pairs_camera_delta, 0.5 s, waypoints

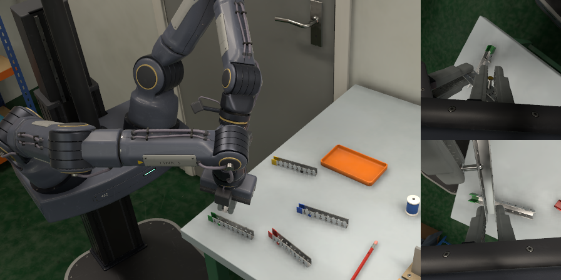R 36 148 1238, -2 60 80, 95 27 -18, 14. L 27 79 1271, -19 94 28, 26 -23 94, 9. Camera 945, -12 -78 -61

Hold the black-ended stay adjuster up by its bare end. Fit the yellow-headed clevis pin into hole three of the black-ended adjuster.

R: position x=-1 y=+0 z=-1 rotation rx=+0.1 ry=+0.0 rz=+0.0 grip=-13 | L: position x=+5 y=+3 z=-1 rotation rx=-0.7 ry=-0.3 rz=-0.9 grip=-8
